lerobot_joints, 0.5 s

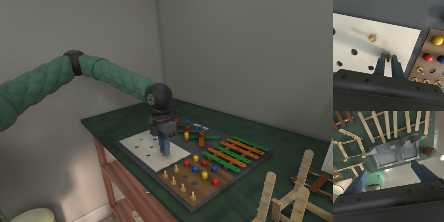R joints -19 123 23 104 120 -83 25, 679 -511 255, 0 0 -100, 0 -100 0, 110. L joints 109 44 -110 122 -82 77 -105, 636 127 33, 0 0 -100, 0 -100 0, 16. Torso joints 460. Base. Camera 309 -445 422, 49 80 -34, 83 -55 -9
{"right_j1.pos": -19.1, "right_j2.pos": 123.2, "right_j3.pos": 23.0, "right_j4.pos": 104.2, "right_j5.pos": 120.3, "right_j6.pos": -82.9, "right_j7.pos": 24.6, "right_grip.pos": 100, "left_j1.pos": 108.8, "left_j2.pos": 43.7, "left_j3.pos": -110.1, "left_j4.pos": 122.1, "left_j5.pos": -82.4, "left_j6.pos": 77.0, "left_j7.pos": -104.8, "left_grip.pos": 15, "t1.pos": 459.9, "forward.pos": 0.0, "left.pos": 0.0, "turn_left.pos": 0.0}

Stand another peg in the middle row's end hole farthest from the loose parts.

{"right_j1.pos": -19.1, "right_j2.pos": 123.1, "right_j3.pos": 23.0, "right_j4.pos": 104.2, "right_j5.pos": 120.3, "right_j6.pos": -82.8, "right_j7.pos": 24.6, "right_grip.pos": 100, "left_j1.pos": 110.7, "left_j2.pos": 41.7, "left_j3.pos": -108.7, "left_j4.pos": 122.0, "left_j5.pos": -79.6, "left_j6.pos": 78.0, "left_j7.pos": -103.2, "left_grip.pos": 15, "t1.pos": 460.2, "forward.pos": 0.0, "left.pos": -0.1, "turn_left.pos": 0.0}
